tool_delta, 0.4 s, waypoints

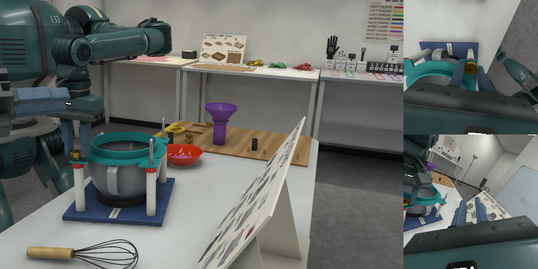R -216 132 579, 79 1 61, 44 -71 -55, 20. L -255 282 771, 0 100 0, -96 0 27, 29. Base. Camera 439, 1 29 96, 100 -4 0

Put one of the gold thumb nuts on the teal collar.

R499500501499500500500 L499498502500500477515 B500500500
